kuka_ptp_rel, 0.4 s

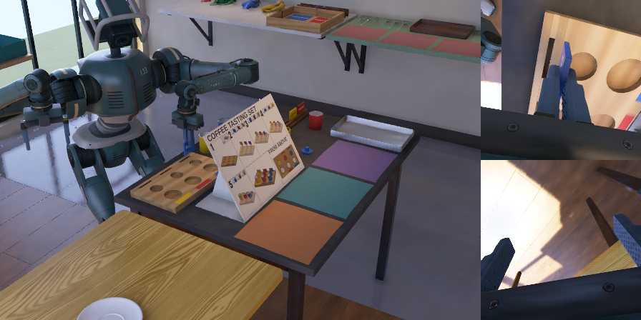R joints 122 88 -89 125 -69 116 -123, 284 -374 213, -1 -1 -100, 25 97 -1, 110. L joints 96 39 -90 126 96 -91 18, 340 111 89, 0 1 -100, 93 36 0, 5. Torso joints 243. Base. Camera 1945 -839 1007, -71 52 -47, 59 80 0

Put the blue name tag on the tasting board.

L: PTP_REL {A1 -2.22, A2 -2.38, A3 -1.70, A4 0.96, A5 -3.25, A6 1.65, A7 2.98}
L: GRIP(4.9)
